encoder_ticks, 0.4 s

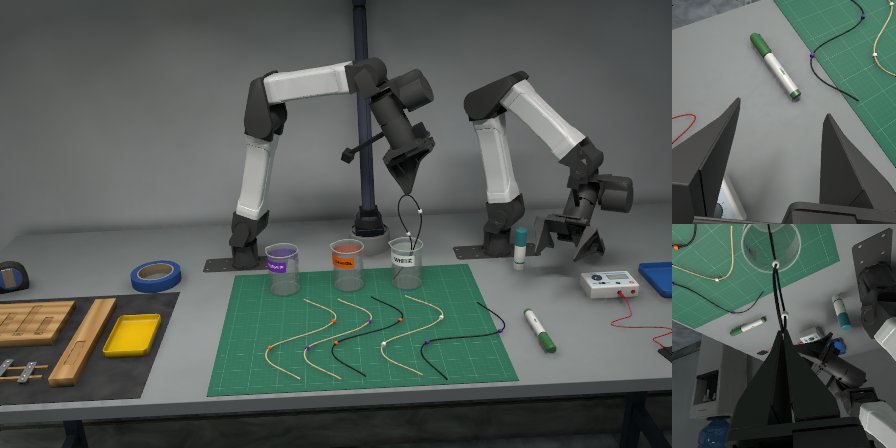R joints 70 14 66 72 89 -2, 194 69 1023, 14 44 -89, -95 30 0, 2. L joints -52 -14 142 48 37 91, 309 354 916, 66 -45 -60, -61 -79 -7, 75. Camera 1515 -85 1535, -91 0 -40, 2 100 -4
2841,2212,2801,2864,3056,2022,2,1458,1885,3665,2591,2472,3079,75

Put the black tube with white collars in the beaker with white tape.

2841,2192,2919,2768,3056,2022,1,1458,1885,3665,2591,2472,3079,75
